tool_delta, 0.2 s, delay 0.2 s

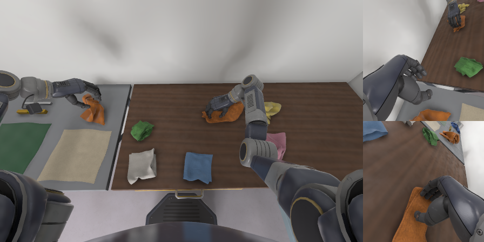R 181 649 445, -2 100 0, -100 -2 -1, 39, tips 15 20 124, 21 74 125, 4 74 125, -12 75 122, -28 77 109. L -363 470 392, 19 97 15, -75 24 -61, 36, tips 15 -21 124, 21 -72 125, 4 -72 125, -12 -72 122, -28 -74 109. Base. Head 0 57. Camera 1471, 0 84 54, 100 0 0

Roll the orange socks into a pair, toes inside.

R500500505500500500499t500500500i500500500m499500499r500500500l500499500 L500500500500500500499t500500500i501501499m500501499r500500500l500500500
